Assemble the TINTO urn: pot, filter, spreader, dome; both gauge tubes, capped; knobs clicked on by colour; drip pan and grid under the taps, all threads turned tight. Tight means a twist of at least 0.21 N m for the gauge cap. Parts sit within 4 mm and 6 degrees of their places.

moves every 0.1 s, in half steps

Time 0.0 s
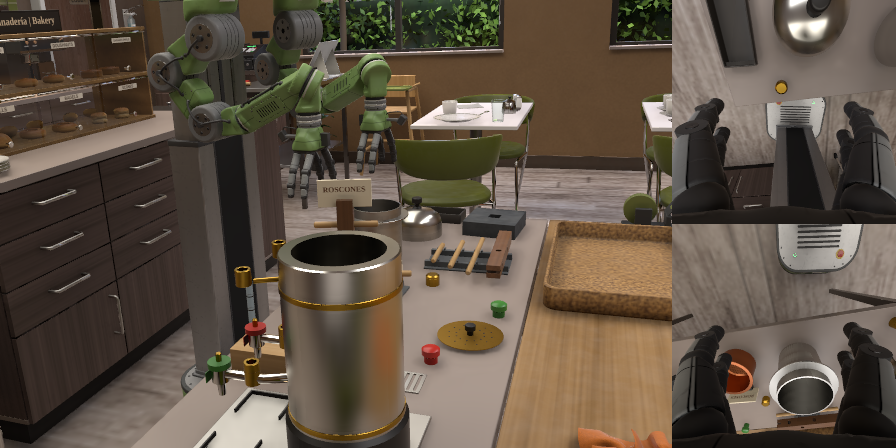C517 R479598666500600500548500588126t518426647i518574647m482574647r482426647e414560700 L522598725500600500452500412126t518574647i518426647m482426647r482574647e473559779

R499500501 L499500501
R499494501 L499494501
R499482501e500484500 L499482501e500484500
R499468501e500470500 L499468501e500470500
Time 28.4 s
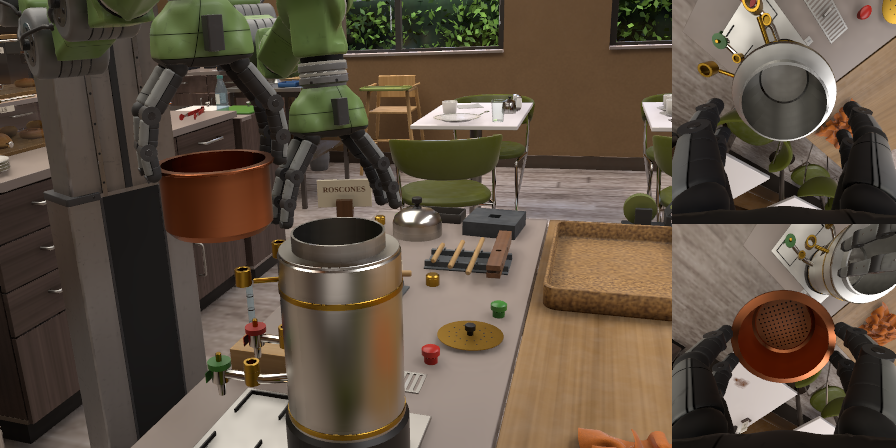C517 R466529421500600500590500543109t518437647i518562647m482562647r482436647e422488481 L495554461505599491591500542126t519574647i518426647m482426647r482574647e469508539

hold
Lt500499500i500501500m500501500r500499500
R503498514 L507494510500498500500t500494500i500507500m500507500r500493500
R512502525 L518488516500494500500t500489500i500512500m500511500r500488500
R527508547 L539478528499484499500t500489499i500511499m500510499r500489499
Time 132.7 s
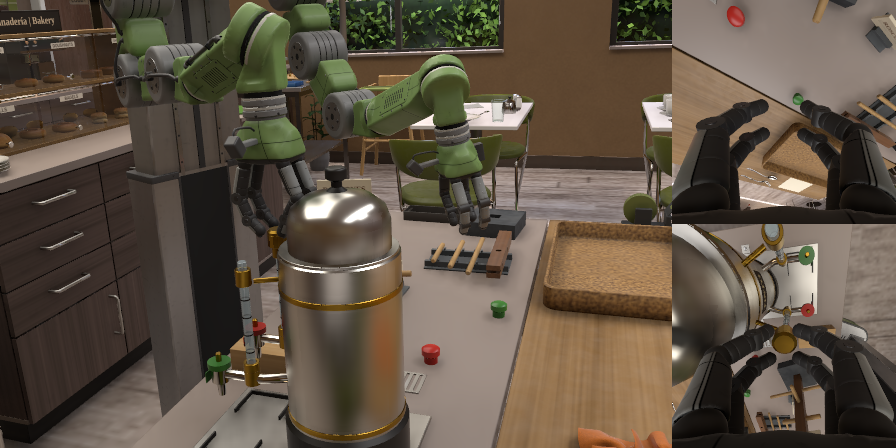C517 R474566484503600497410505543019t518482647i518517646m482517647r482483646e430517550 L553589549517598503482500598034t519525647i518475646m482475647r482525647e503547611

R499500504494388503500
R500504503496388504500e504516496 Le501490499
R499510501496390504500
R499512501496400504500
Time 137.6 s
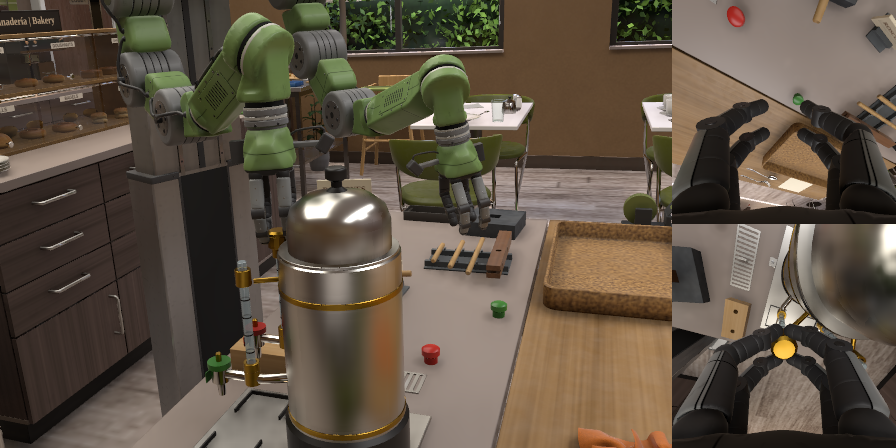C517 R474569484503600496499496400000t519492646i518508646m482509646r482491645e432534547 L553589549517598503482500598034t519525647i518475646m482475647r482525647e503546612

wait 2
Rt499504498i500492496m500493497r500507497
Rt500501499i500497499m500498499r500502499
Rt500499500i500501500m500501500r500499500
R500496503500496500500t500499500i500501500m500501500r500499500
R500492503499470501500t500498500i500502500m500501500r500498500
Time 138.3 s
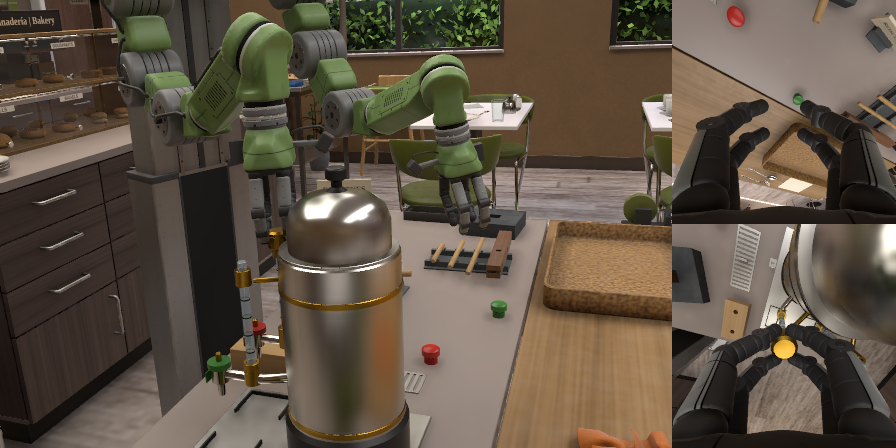C517 R474569484503600496500496400003t519491646i518510647m482511646r482489646e432534547 L553589549517598503482500598034t519525647i518475646m482475647r482525647e503546612

R500486503497438503500t500497500i500502500m500502500r500498500
R499482504497412503500t500494500i500506500m500506500r500495500
R499480504497398503500t499493501i500506500m500506500r500494500
R499486501496392504500m500505500r500494500e497468503 Le503500497
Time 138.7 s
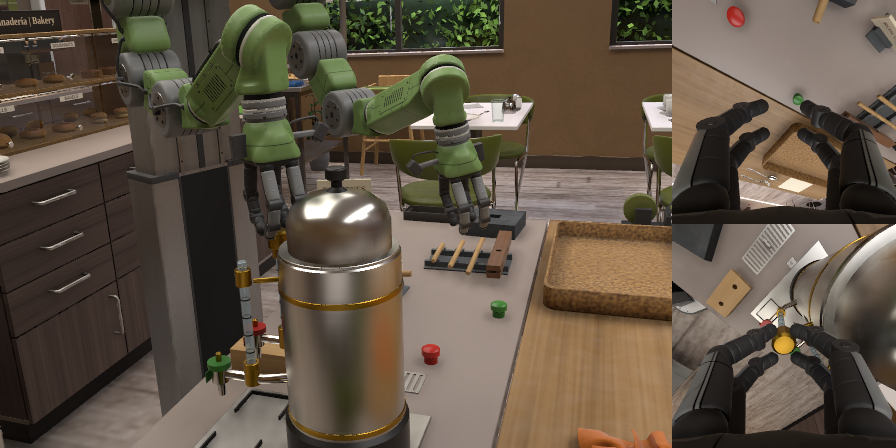C517 R474566484504600496554495416015t519484646i518516647m482516646r482484646e431530547 L553589549517598503482500598034t519525647i518475646m482475647r482525647e503546612

R499496501496392504500t499498500i500502500m500501500r500498500
R500500503496392504500
R500500503496392504500
R500498503496392504500
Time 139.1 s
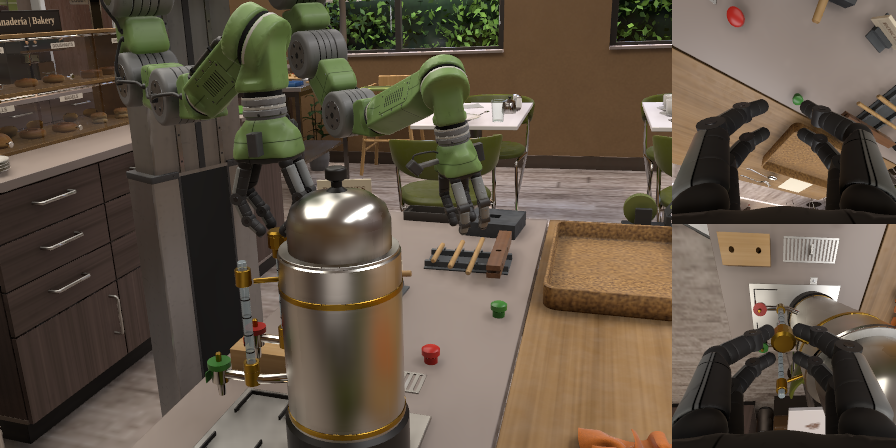C517 R474566484504600496598496479019t518482646i518518647m482518646r482482646e431526548 L553589550517598503482500598034t519525647i518475646m482475647r482525647e503546612

R497498503496390504500
R497498503496390504500
R499498501496392504500e499476501 Le501500499
R500498503496392504500
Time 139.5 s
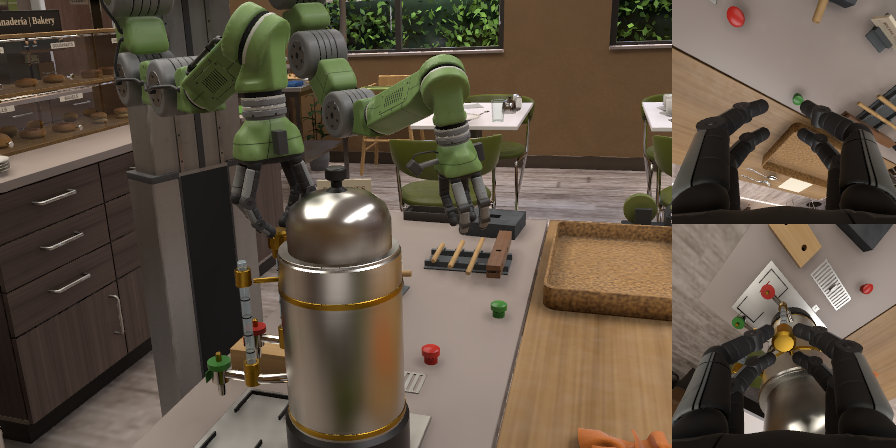C517 R474566484504600496588499547019t518482646i518518647m482517646r482482646e430522549 L553589549517598503482500598034t519525647i518475646m482475647r482525647e503546612

R500500503496392504500
R500500503496392504500
R500498503496390504500
R499498504496390504500
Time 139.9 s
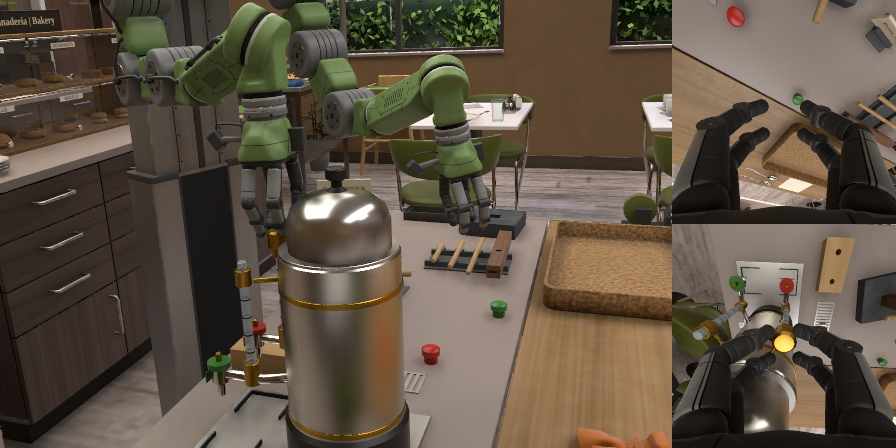C517 R474566484503600496529503596019t518482646i518518647m482517646r482482646e430518550 L553589549517598503482500598034t519525647i518475646m482475647r482525647e503546612

R499500504496392504500e501500499
R497500503496392504500
R499500501496392504500
R499504501494390503500
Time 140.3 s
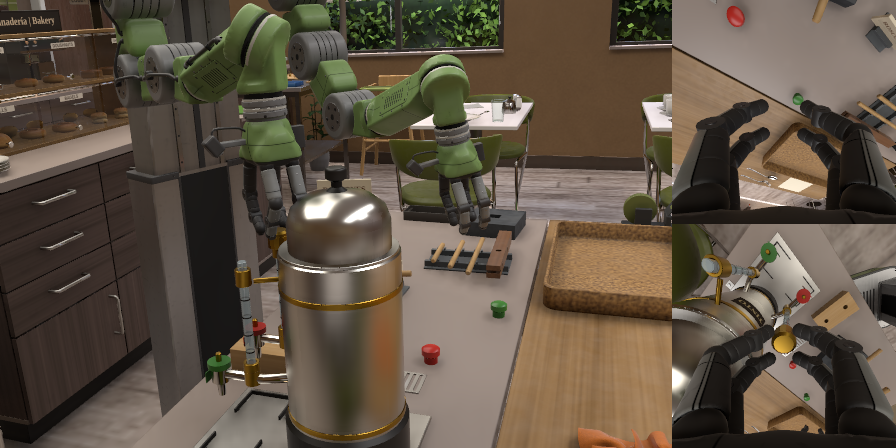C517 R474566484503600496444505583019t518482646i518518647m482517646r482482646e430516550 L553589549517598503482500598034t519525647i518475646m482475647r482525647e503547611

R500512503496392504500
R499516504497404503500e503524497 Le501488499
R500514503497422503500
R499508501497454500500
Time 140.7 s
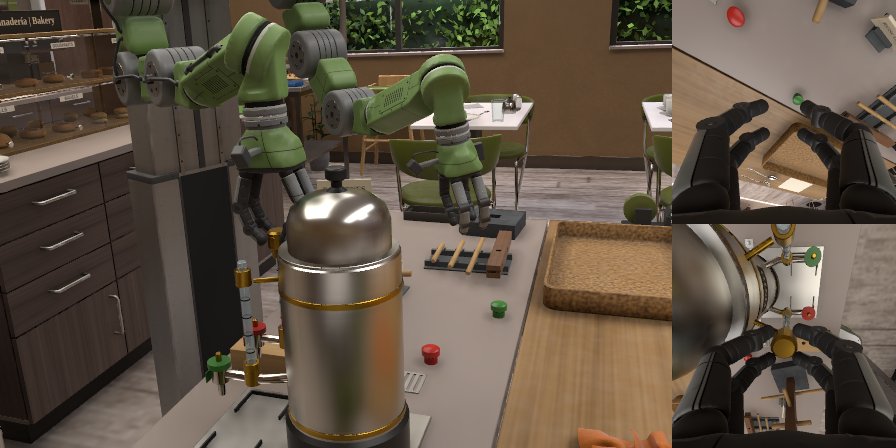C517 R474569484503600496404504528019t518482646i518518647m482517646r482482646e430519550 L553588549517598503482500598034t519525647i518475646m482475647r482525647e503545612

hold
R497498503500498500500
hold
hold
R500498503t500507501i500491500m500491501r500510501
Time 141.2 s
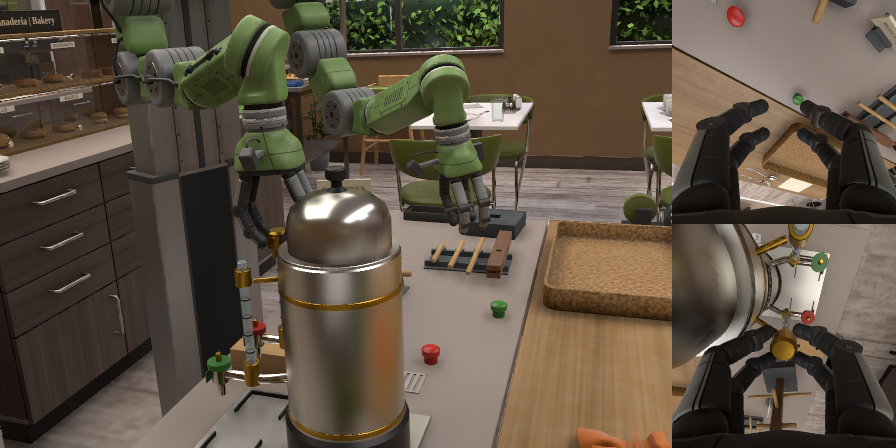C517 R474570484504600496402504520019t518482646i518518647m482517646r482482646e429519550 L553589549517598503482500598034t519525647i518475646m482475647r482525647e503546612

Rt500508500m500491500
Rm500492500r500508500
Rt501505500i500492499m500493499r500506499
Rt501506499i500488497m500490497r500509497
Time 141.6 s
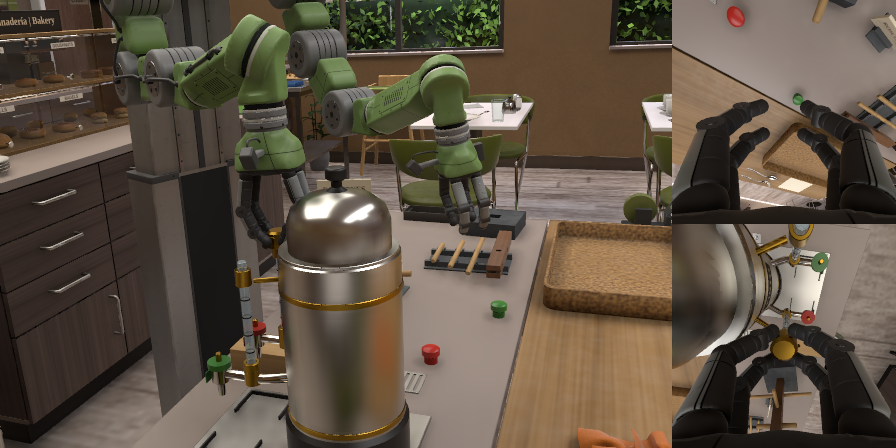C517 R474570484504600496402504521008t518488647i518512648m482512648r482489648e429518550 L553589549517598503482500598034t519525647i518475646m482475647r482525647e503546612

Rt501508498i500485495m500488496r500511496
Rt500509497i500483493m500486494r500514495
Rt499508496i500482491m500485493r500515493
Rt497505496i500483490m500484491r500517492
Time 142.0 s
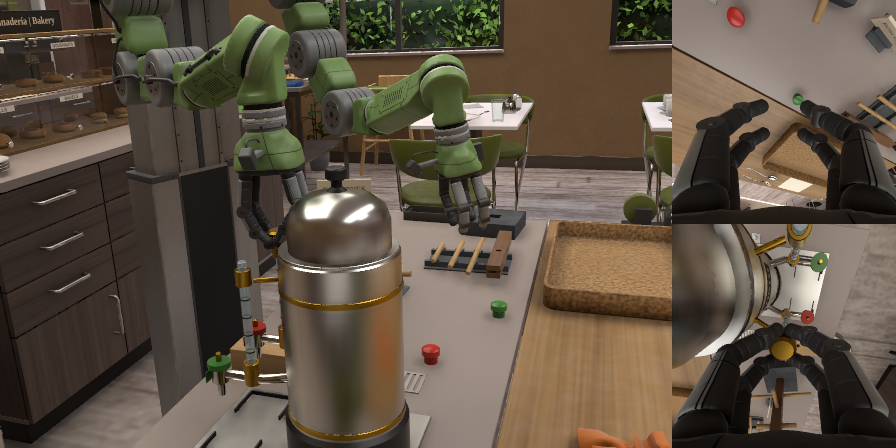C517 R473570484504600496402504521000t520493647i518508647m482509647r482490648e429518550 L553589549517598503482500598034t519525647i518475646m482475647r482525647e503546612

hold
hold
Rt499497502i500501500m500499500r500503499
R503496503499504499500t498495503i500502501r500504499
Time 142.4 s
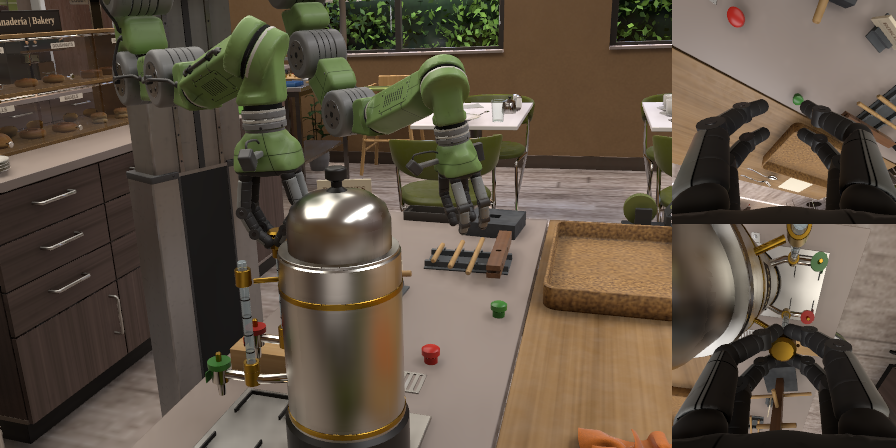C517 R473570484504600497402504521001t519492646i518508646m482509647r482490647e429519550 L553589549517598503482500598034t519525647i518475646m482475647r482525647e503546612

R502496504499530499500t498494503m500498500r500505498
R500498503501560499500t497494502i500498500m500494499r500507497
R500498503503586497500i500495499m500492498r500509496
R500498503504600496500t500503498i500492498m500490497r500510496
